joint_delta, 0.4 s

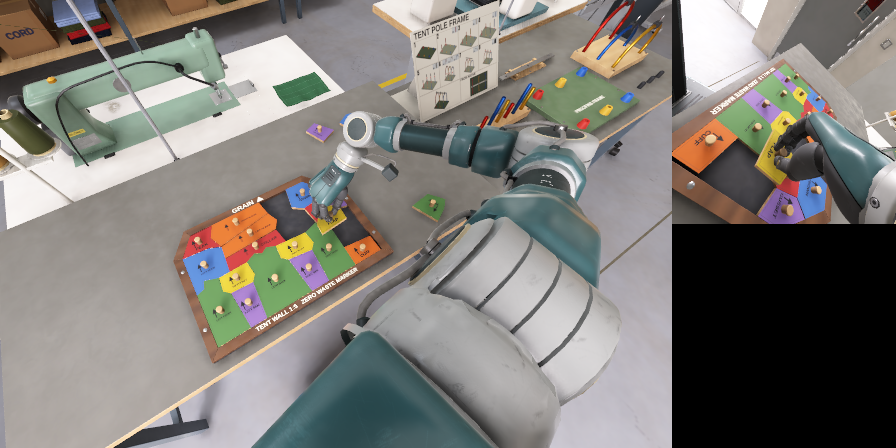R joints 8 69 -26 95 105 -66 -83, 393 -319 79, 0 0 -100, 10 99 0, 4, tips 15 38 124, 24 57 126, 7 57 125, -10 42 56, -22 42 51. Torso joints 811. Base. Head -44 59. Camera 100 -53 696, 36 -35 -86, -70 -72 0

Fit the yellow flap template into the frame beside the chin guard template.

R500494504426521447396496t501511496i498493498m500495497r500499501l500500500 B500500500
